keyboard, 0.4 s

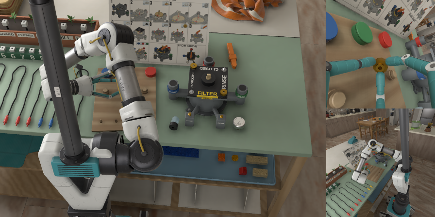R -200 1363 1090, 81 39 43, 58 -48 -66, 20, tips 0 -16 199, 14 8 199, -14 8 199. Base. Camera 1411, -2 82 57, 100 2 0

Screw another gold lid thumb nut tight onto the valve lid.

> a1 f5 x16 index 0 -1 0
